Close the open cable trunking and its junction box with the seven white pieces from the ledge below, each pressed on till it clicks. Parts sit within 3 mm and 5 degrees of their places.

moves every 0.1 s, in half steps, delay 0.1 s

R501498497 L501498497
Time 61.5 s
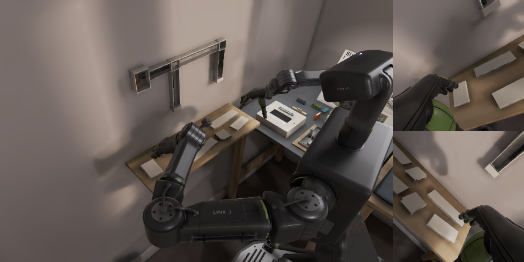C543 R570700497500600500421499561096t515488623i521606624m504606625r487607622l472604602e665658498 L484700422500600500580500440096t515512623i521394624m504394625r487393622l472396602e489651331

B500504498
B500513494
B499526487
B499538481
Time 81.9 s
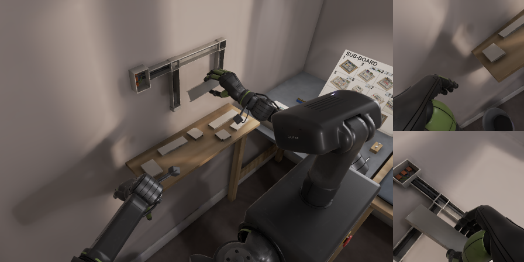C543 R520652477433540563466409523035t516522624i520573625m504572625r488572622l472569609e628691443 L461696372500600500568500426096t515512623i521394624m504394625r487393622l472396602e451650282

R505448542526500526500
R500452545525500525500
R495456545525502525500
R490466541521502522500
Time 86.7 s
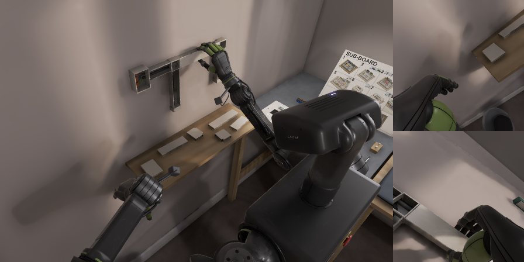C543 R510636502428499570497400495035t515522624i520572625m504572625r487571621l472569609e595705434 L461696373500600500568500426096t515512623i521394624m504394625r487393622l472396602e450650282

Rt502526493i500485497m501493498
Rt502525493
Rt502524494i500486497m501494498
Rt502523494m500494498r501496499
Rt501517496i500490498m500495499r501497499
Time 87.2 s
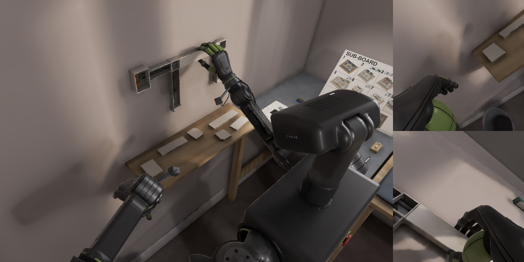C543 R511636502428499570497400495036t515522624i521572625m504572625r487571622l472569609e596705434 L461696373500600500568500426096t515512623i521394624m504394625r487393622l472396602e451650282

Rt500506499i500496500m500498500r500499500
Rt500499500i500501500m500501500r499501500l500501500
Rt500497500i500503500m500503500r499503500l500504500
Rt500495500i500505500m500505500r500505500l500506500
Rt500494500i500505500m500506500r500505500l500510500
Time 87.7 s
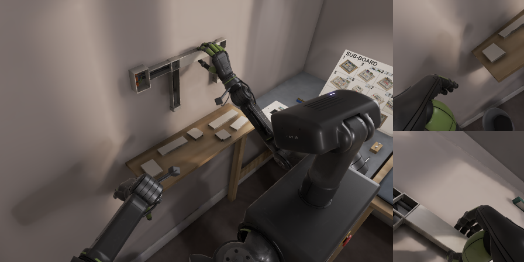C543 R511636501428499570497400496040t515520625i521575626m504574625r487573622l472571609e596705434 L461696372500600500567500426096t515512623i521394624m504394625r487393622l472396602e451650282

Rt500497500i500502500m500502500r501503500
hold
Rt500501500i500499500l501501500
R507496496
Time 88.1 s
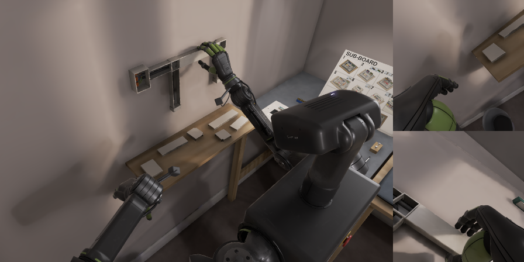C543 R511636501428499570497400496048t515515625i521578626m504578625r488578622l472580609e596705434 L461696372500600500568500426096t515512623i521394624m504394625r487393622l472396602e451650282

R511498491t500497500i500503500m500503500r500504500l500504500
R517500482
R527502476499500498500m500503500
R540508470494500494500
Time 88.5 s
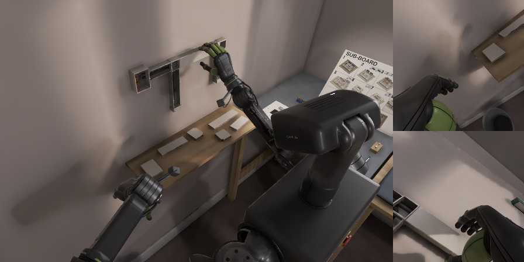C543 R513637499429500570497400496053t515513625i521581626m504581625r488581622l472584609e599706433 L461696372500600500567500426096t515512623i521394624m504394625r487393622l472396602e451650282

R548518468489500490500e598480521
R550530474483500485500e612462529
R548538482477500479500e611446527
R540544492474500476500
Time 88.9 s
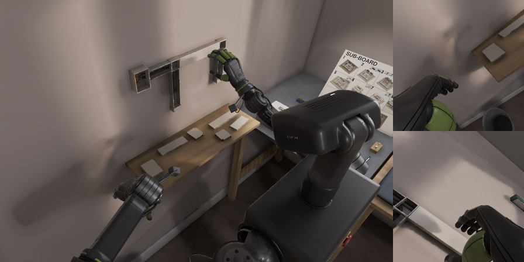C543 R523642493429513570488401506054t515512625i521581626m504581625r488582622l472584609e618702437 L461696372500600500567500426096t515512623i521394624m504394625r487393622l472396602e451650282

R534548498472500475500 L500498500
R530552503473500472500
R529550508474500474500
R525550510472500475500
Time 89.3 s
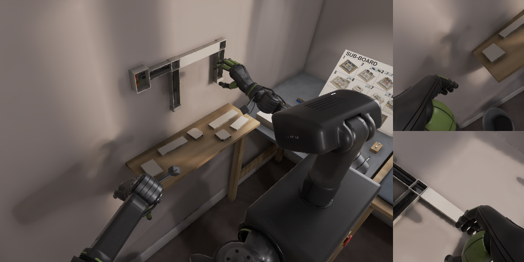C543 R530654493434539564470408526054t515512625i521581626m504581625r488582622l472584609e637689441 L461696373500600500568500426096t515512623i521394624m504394625r487393622l472396602e451650282

R522552512472500475500
R521552515474500474500
R520552516474500474500
R517554515474500476500
